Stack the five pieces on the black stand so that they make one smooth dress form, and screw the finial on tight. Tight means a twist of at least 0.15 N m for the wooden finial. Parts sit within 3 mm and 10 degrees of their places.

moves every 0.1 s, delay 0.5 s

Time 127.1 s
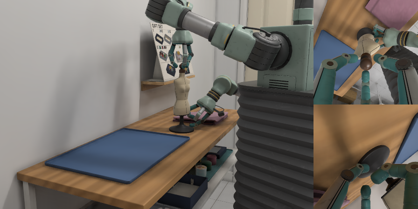C511 R540590605439576479428435474010t500500646i516510608m483510608e641567632 L528520601500600500569500572038t500527647i523486646m476486647e505467534

L501499499500424501500
L501499499500424500500
L501499499500425500500
L501499500500425500500
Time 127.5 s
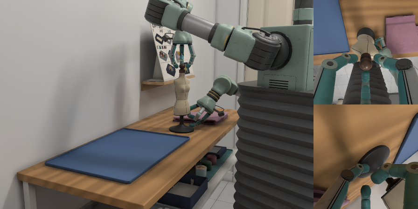C511 R540590605439576479428435474010t500500646i516510608m483510608e641567632 L528520601500600500484500599038t500527647i523486646m476486647e504470535

Rt500490504 L500499500500425500500
L501500500500424500500e498515507
L501499499500424500500
L501499499500424500500
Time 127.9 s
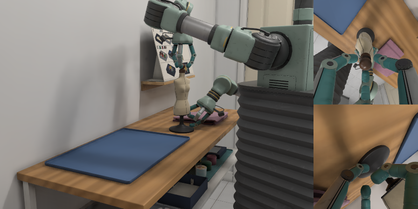C511 R540590605439576479428435474010t500500646i516510608m483510608e641567632 L528520601499600500422499563038t500527647i523486646m476486647e504472535

Rt500491505 L501498499500424500500
L501499499500424500500
L501499499500426500500
L502499499500434500500
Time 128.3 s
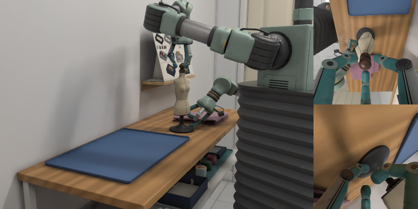C511 R540590605439576479428435474010t500500646i516510608m483510608e641567632 L527520600500600500401500486038t500527647i523486646m476486647e503475536

L502499500500445500500
L502499500500464500500
hold
L501499499500493500500
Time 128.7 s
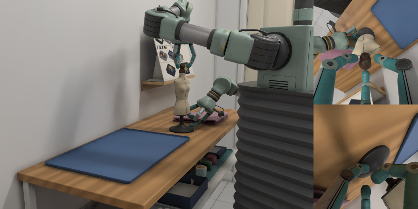C511 R540590605439576479428435474010t500500646i516510608m483510608e641567632 L528520600500600500452500413038t500527647i523486646m476486647e502481538

hold
L501499499
hold
Lt500495500i496503500m507504500
